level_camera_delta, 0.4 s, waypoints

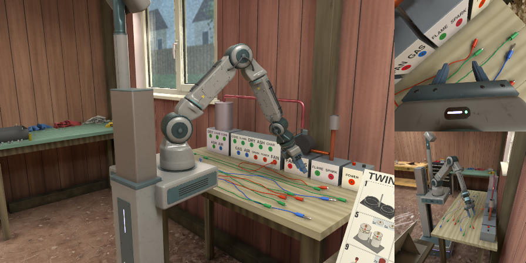R 464 438 1326, 50 87 3, 7 -1 -100, 57. Base. Camera 522, 0 19 98, 100 2 0

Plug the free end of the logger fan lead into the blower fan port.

R589523484499521499500 B500500500
